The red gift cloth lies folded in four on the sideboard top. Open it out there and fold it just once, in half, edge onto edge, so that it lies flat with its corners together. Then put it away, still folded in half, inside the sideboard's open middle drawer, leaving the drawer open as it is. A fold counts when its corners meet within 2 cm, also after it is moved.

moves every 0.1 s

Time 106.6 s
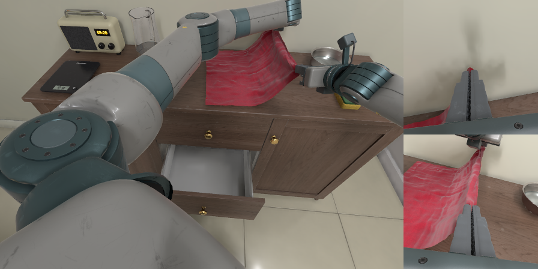C552 R576599398491545589600500510002e618561261 L574599486514547587599500484002e494563379

R505453501e499462504 L499452500499498500500e512473498
R503463500e498471503 L499463500
R502474499e498479502 L499474499
Re499490501 L499485498500499500500
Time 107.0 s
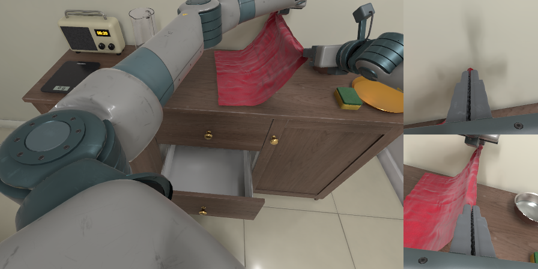C552 R577585399492546589600500509002e618551261 L574585486512548587599500486002e495556379

L499493498
R500497499
hold
hold
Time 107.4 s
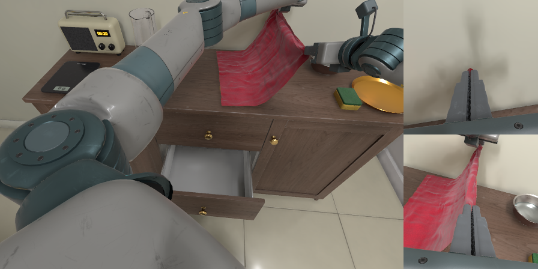C552 R577584399492546589600500509002e618550261 L574584486512548587599500487002e495555379

hold
R489500498499500500500 L492499498
R478501499 L484501499499499500500
R465504499498500500500 L473504499498498500500
R457506500 L467506500
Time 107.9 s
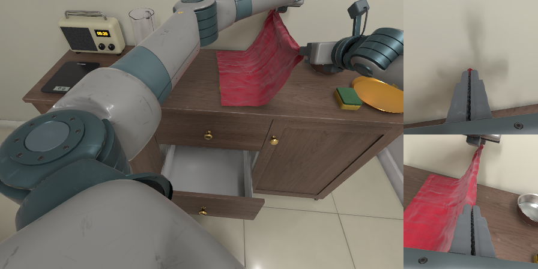C552 R572584399492547588600500509002e616550263 L570584487511549587599500487002e491555381

R454510499498499500500e480507520 L464510499498498500500
R456514499e481509518 L464514499498498500500
R460522499498499500500 L464522498498498501500
R463530498 L465530499498498501500
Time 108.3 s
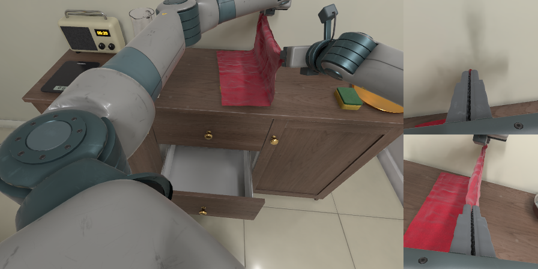C552 R560587399491548587600500510002e611553269 L560587487509550586599500489002e481558383

R465538499 L465537499498498500500
R466544498499499500500 L465543499498498500500
R467546499e480536512 L466545498498498500500
R467544498499499500500e479532512 L467544498
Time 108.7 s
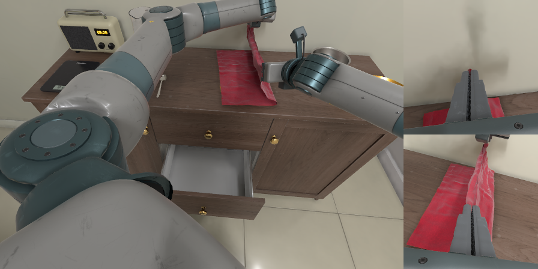C552 R548601399491550586599501510002e605562273 L548601487507552585600500492002e471563384

R467542498e478531511 L467542498499498500500
R467539498499499500500 L466540498499498500500
R466539499 L466538498499498500500
R466537499499499500500 L466537498499498501500
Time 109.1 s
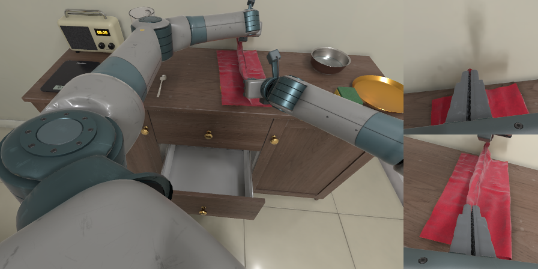C552 R538614399490551586599501511002e598572276 L538615487505553584600500494002e462569384

R469533499 L469533498499498501500
R473528498 L473528499
R482519498500499499500 L481519498499499500500
R488511498 L488510498
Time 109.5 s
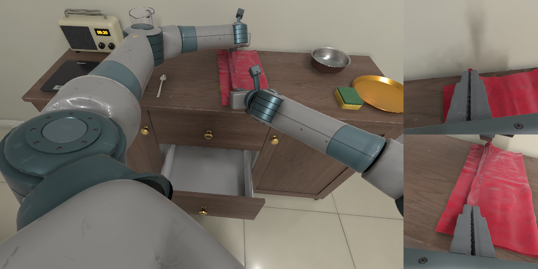C552 R529624399489551585599501512002e592581278 L529625487504554584600501495002e457572383

L494504498
hold
R499500499
Re498497502
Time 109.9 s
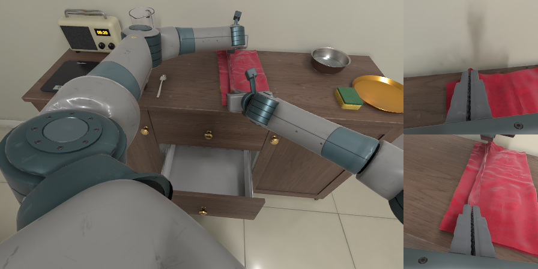C552 R527626400489551585599500513002e591581278 L528626487503555584600500496002e455573383

hold
hold
hold
hold
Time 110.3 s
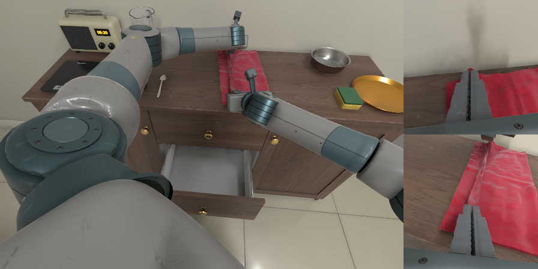C552 R527626400489551585599500513002e590581279 L528626487503555584600500496002e455573383

hold
L501498499
hold
hold
hold
L500498499
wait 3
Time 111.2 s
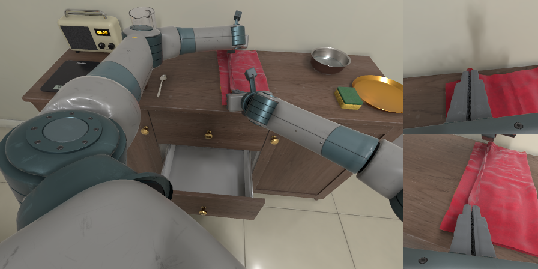C552 R527626400489551585599500513002e590581279 L528626487503555584600500496002e456573383

R493501498 L492501499
R486504497 L483504499
R480508497 L476508500
R478511497 L474510500
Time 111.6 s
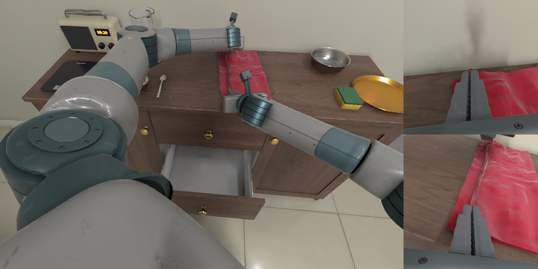C552 R523628399489551585599500513002e588582279 L523628487503555584600500496002e453573383

R483514497 L479513499
R489515498500500500510 L486514498501500500508
R493512498500500500508 L492510499
R495506498500500500506 L496505499500500500509
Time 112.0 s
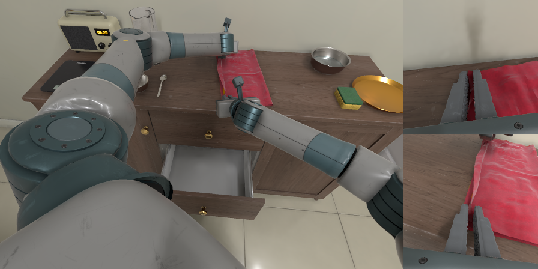C552 R520632399489551585599500513012e585586280 L519632487504554584600500496018e449575382

R496502498 L496501499
R496500498 L496499498
R494499498 L494499498
R492499499 L492499498
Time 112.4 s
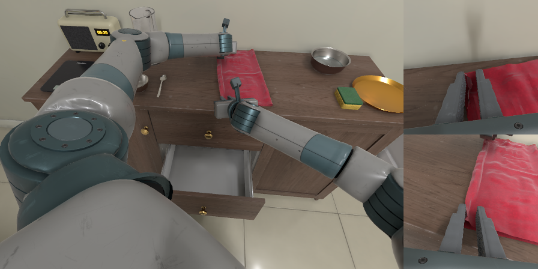C552 R518633399489552585599500513018e584587280 L517633487504555584600500496018e448575382

R490498499e492499504 L490499498
R490497499500500500515e492499504 L489497498501500500514
R492493498e495495504 L492493498
R495489498500500500513e497493504 L496488499500500500527
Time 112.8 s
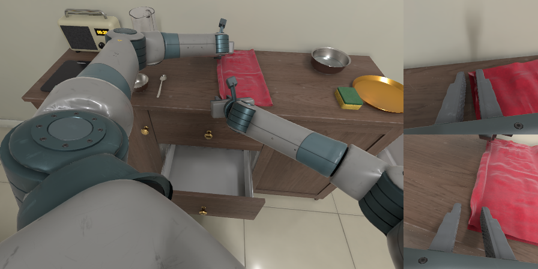C552 R515632399489552585599500513044e582587281 L514632487504554584600500496018e445574382

R498485498e500491503 L499484499
R500484499e501490503 L500482499
R500487499e501492502
Re500496501
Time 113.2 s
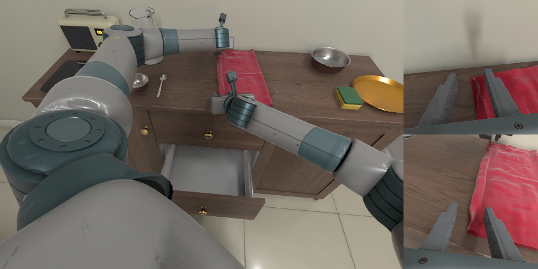C552 R515628399489552585599500513045e582584282 L514628487503555584600500496045e444572382

hold
L500497498
hold
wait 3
R503503499500500500495 L501502499501500500494
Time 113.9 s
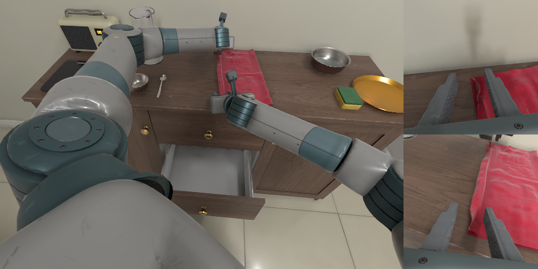C552 R515627399489552585599500513045e582584282 L514627487503555584600500496045e444572382

R506507500500500500489 L502506498501500500489
R509512500 L503511498
R509513500 L504513498500500500500e511505501
R506513499 L503514498
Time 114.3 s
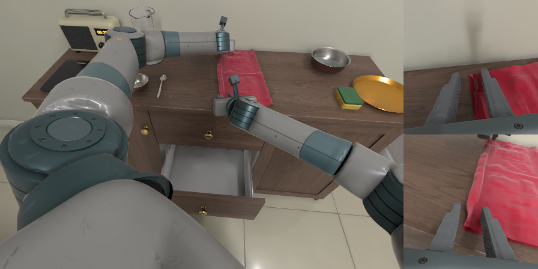C552 R517631399489552585599500513034e583586281 L515631487504554584600500496034e445574382

R503512499501500500496 L502512498500500500496
R501510499 L500509498
R500508499500500500496 L499507498500500500495
R501504499 L500504498
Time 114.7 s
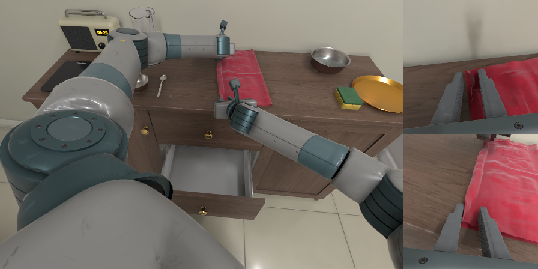C552 R518634400489551585599500513026e583588280 L516634487504554584600500496025e446575383

R501504499500500500490 L501505499500500500493
R503504499499500501490 L502505499
R504504499499500501493e501498501 L503504499499500500491
R505504499 L504504499
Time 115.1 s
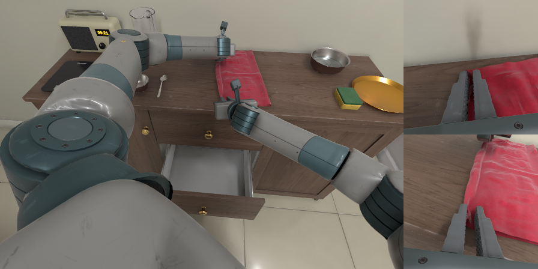C551 R519634400489550586599500513008e583589281 L516634487504553585600499496009e447575383

R506504499499500500493 L504504499498500501495
R506504499 L505504500
R507504499499500500495 L506505500
R507504499 L506505499499500500500
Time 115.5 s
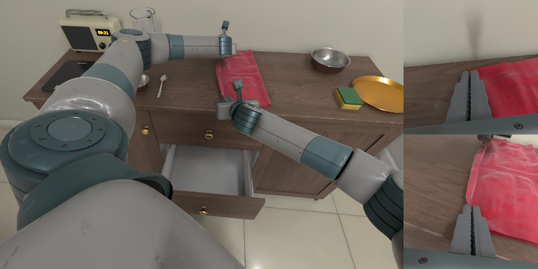C551 R520634400488550586599500513002e584588280 L518634488503554584600500496002e448575383

R507505499498501500500 L505505499
R506505499 L505505499
R506504499 L504504499
R506499499 L505499499
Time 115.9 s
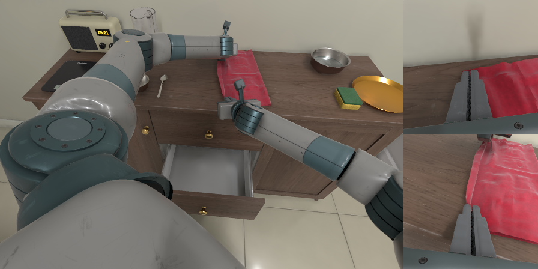C551 R521634400488550586599501513002e585588280 L519634488503554584600500496002e450576383

R507493499 L505492499
R507483499 L506483499
R505473499 L505473498
R504469498e507477504 L504469497
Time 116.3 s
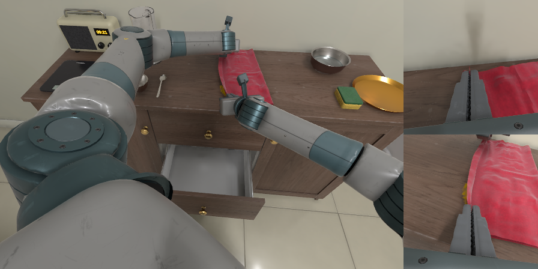C552 R522629399489552585599501513002e586585279 L520629487503555584600500496002e449574382

R503474498 L503472497
R502483498 L502483498
hold
hold
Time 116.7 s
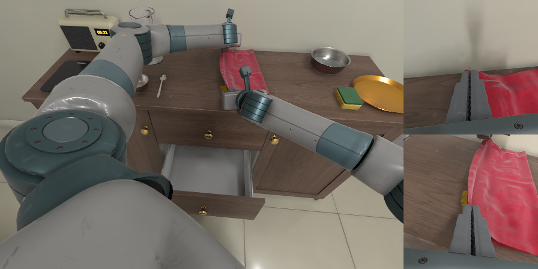C552 R523624400489552585599501513002e588580280 L521624487503555584600500496002e449571383

L500497499
hold
hold
R500497498 L500497498
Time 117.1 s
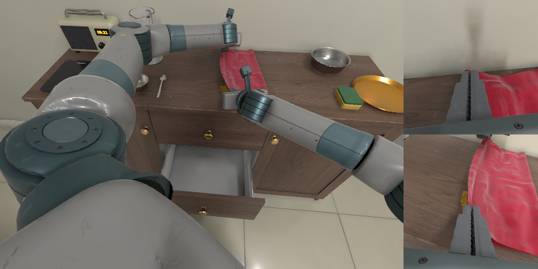C552 R523624400489552585599501513002e588580280 L521624487504555584600500496002e449571383

R501491497499499499500 L497491495499499499500
R502483495496498498500 L493482492497498498500
R503473492494496497500 L487472487495496496500
R504466489492495496500 L483465483493495495500
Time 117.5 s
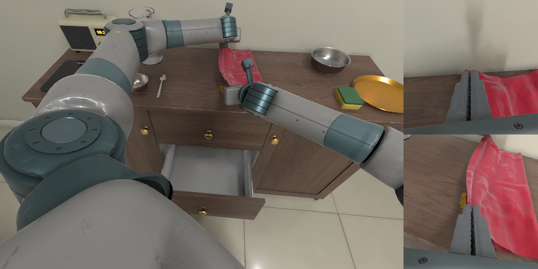C552 R524619398488555583599499515002e590575280 L518619485503557582600497499002e446569383

R506460487490493496500e510442504 L478459479492494494500
R507456486488493495500 L476456476490493493500
R508453485487492495500 L473453473489492492500e474477497
R508451483487491494500 L470452470488491491500e473474496
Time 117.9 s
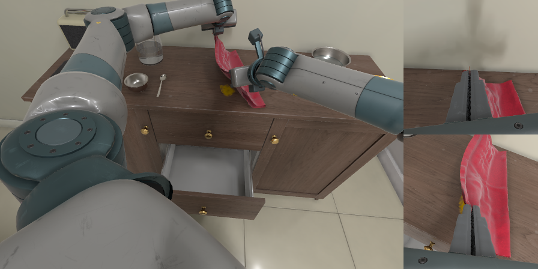C552 R527605394485566574597496523002e593556281 L511605477502565576599489507002e438562382

R508452482487490494500 L467452468488490491500e473476495
R508453481486490494500 L466454466487490491500
R509457480486490494500 L464457464487489491500
R508460480486490494500 L463460464487489491500
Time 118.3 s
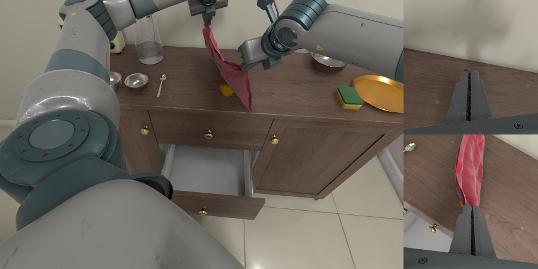C552 R530591389483577562594494534002e594539280 L500591467501575566596481520002e428555380

R508467480487490494500 L462466463487489492500
R508473480488490494500 L463473462487490492500
R508482481489489495500 L463482461488490493500
R509490481490489495500 L463489459488489493500
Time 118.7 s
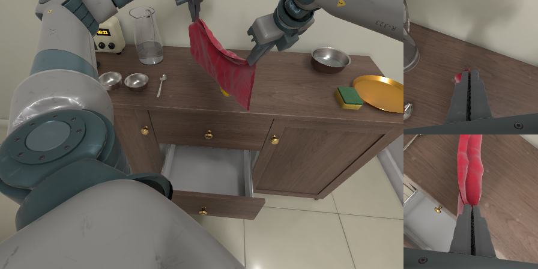C552 R532583384482585549589493545002e592531279 L488583456501583556591476533002e419552377

R509496481491489495500 L464497451488489494500
R509501479491489495500 L465502442487488494500
R510505477491488495500 L465506429486487495500
R510508476491487495500 L466508419485486495500
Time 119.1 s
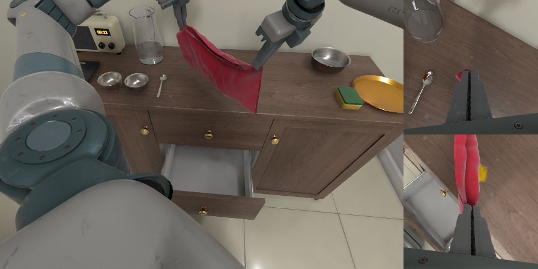C552 R535584377481590538582493556002e593530279 L478584438501589545585476547002e407551371

R510510475491487495500 L467510410484486496500
R510511475492487495500 L468512405483486497500
R510512475492487496500 L470513402483486497500
R510512476492487496500 L472514402483487497500
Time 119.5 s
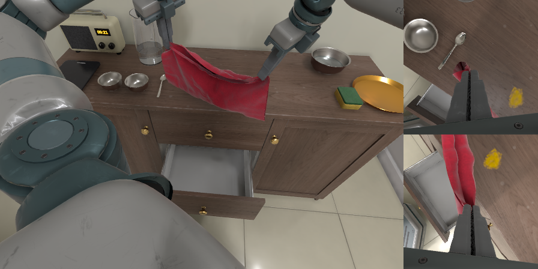C552 R539588370481594527573495568002e594531278 L468588409499595530576481563002e394550363

R510512477492487496500 L475514406484487498500
R509511479493488496500 L477513411485488498500e470499473
R508511481494490497500 L480511420487490499500
R507509484495492497500 L484510431489491499500
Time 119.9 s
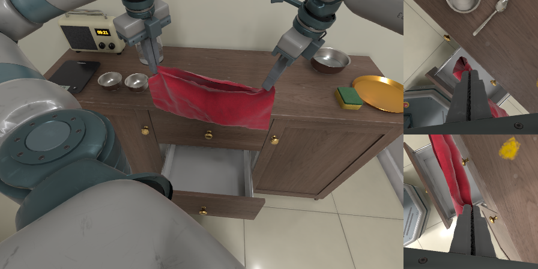C552 R541591365482597519565497576002e596533278 L461592385499599517568488573002e384549353

R505507487496494498500 L489508446491493499500
R504504491497495498500 L493506461493495499500
R502502494 L496503476
hold
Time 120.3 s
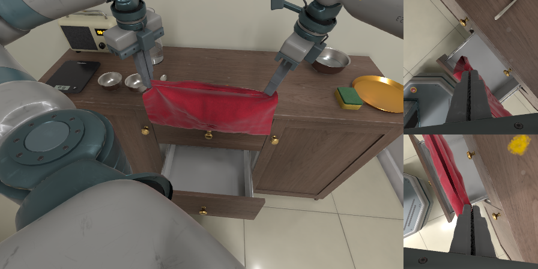C552 R543593362483598514560499580002e596534278 L458594371499600509563493577002e379549348

hold
hold
R500499498501500500500
hold
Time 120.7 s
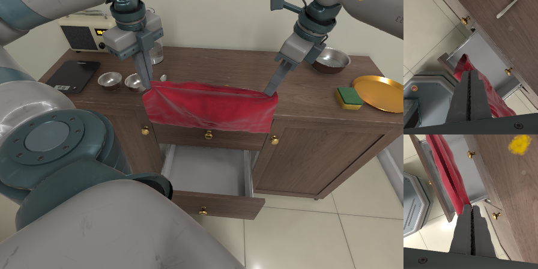C552 R543594362483598514560499580002e596534278 L458594370499600509563494578002e379549348

hold
hold
hold
hold
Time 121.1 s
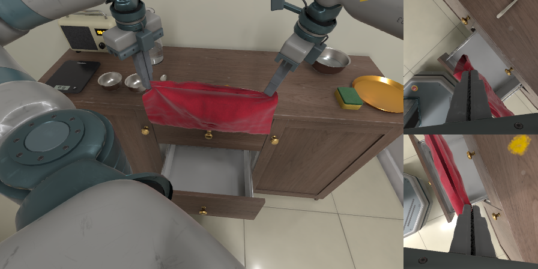C552 R543594362483597514560499580002e596534278 L458594370499600508563494578002e379549348

hold
hold
R500500499
R500502499e498505502 L500502499e502506501
R500507499e498509502 L500506499e502510501
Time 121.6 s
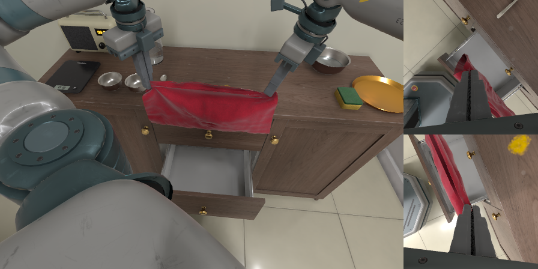C552 R543594362483597514560499580002e596534278 L458595370499600508563494578002e379549348

R500512498e498514501 L500512499e501514501
R500517498e498519501 L500516499e501518501
R501521498e498524501 L499521498e500522500
R501524498e498527501 L499525498e500526500
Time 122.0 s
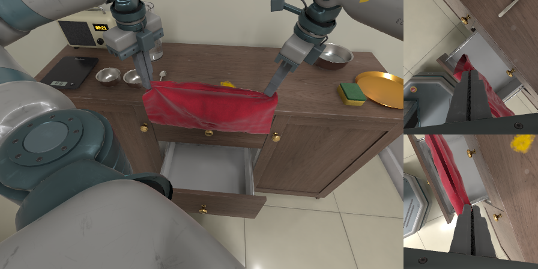C552 R543594362483597514560499580002e596533278 L458595370499600508563494578002e379548348

R500529499e498531502 L499530498e500529500
R500531499e498531502 L500531499e499526499
R500531499e498531502 L500530499e500526500
R500529498e498529501 L500528499e500526500
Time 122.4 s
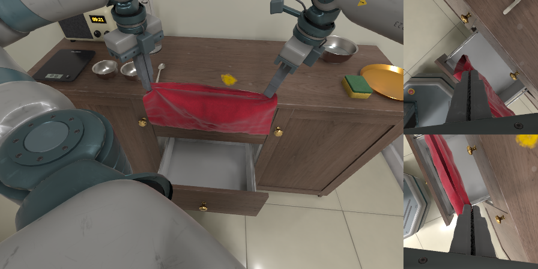C552 R543595362483597514560499580002e597534278 L458596370499600508563494578002e379548348

R500528498e498530501 L500528498e501529501
R500529498e498531501 L500529498e501530501
R500529499e498532502 L500529499e501532500
R500528499e498530502 L500528499e500528501
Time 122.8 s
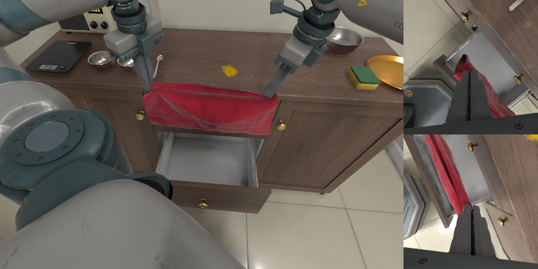C552 R543595362483597514560499580002e597535278 L458596370499600508563494578002e379549348

R500524499e498527502 L500524499e500525501
R500522498e498524501 L500522498e500522500
R500524498e498526501 L500523498e500524500
R500525498e498527501 L499525498e501527501
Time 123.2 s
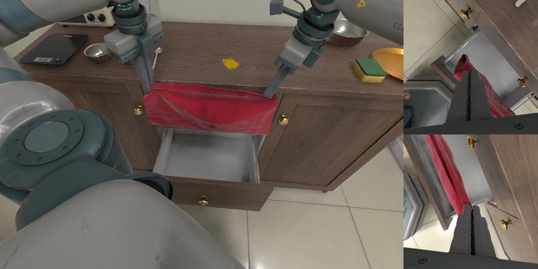C552 R543596362483597514560499580002e597535278 L458596370499600509563494578002e379549348

R500526499e498528501 L500526499e501527501
R500525499e498528501 L500526499e501527501
R500526499e498528501 L500525499e501527501
R500525498e498528501 L500525499e501528501
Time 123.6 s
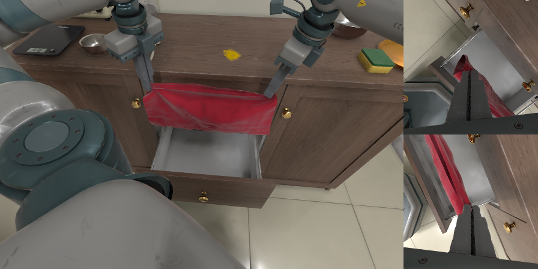C552 R543595362483597514560499580002e597534278 L458596370499600508563494578002e379548348

R500527498e498530501 L500527499e501529501
R500529499e498531501 L499529499e500530501
R500529499e498531501 L499528499e500529500
R500529499e498531501 L500528499e500529500
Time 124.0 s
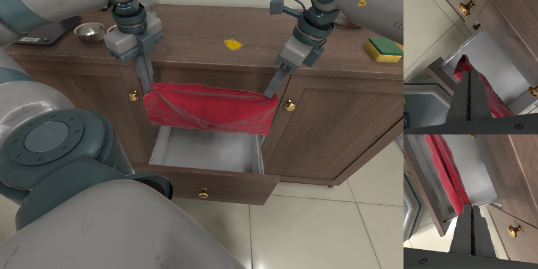C552 R543595362483597514560499580002e597534278 L458596370499600508563494578002e379548348

R500529499e498531501 L500529499e501530501
R500529499e498531501 L500529499e501531501
R500529499e498531501 L500529499e501531501
R500528499e498531501 L500528499e501531501
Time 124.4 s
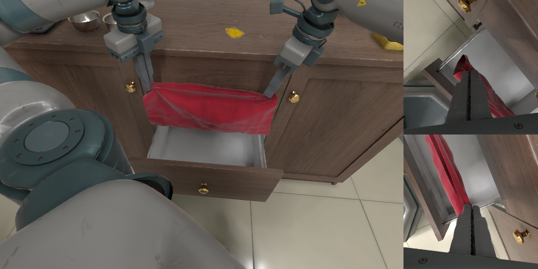C552 R543595362483597514560499580002e597534278 L458596370499600508563494578002e379548348

R500529498e499531501 L500529498e501530501
R500526498e499529501 L500526499e501528501
R500525498e499528501 L500525499e500526500
R500525499e498528501 L499525499e500526500
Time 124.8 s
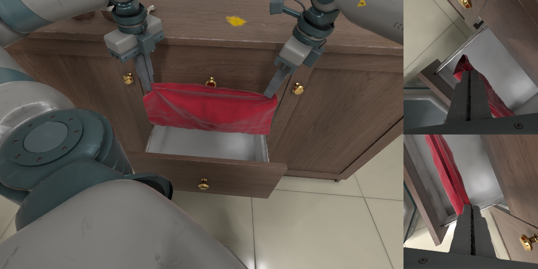C552 R543595362483597514560499580002e597534278 L458596370499600508563494578002e379548348

R500527499e498529501 L499527499e500528500
R500528499e498529501 L499528499e500529500
R500527499e498529501 L500527499e501529501
R500527499e498529501 L500526499e501529501
